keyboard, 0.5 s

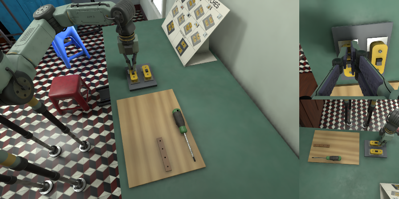R -96 497 561, 1 100 -1, 99 -1 14, 6. Camera 552, -2 81 59, 100 2 0

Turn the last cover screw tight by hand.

> q1 z15
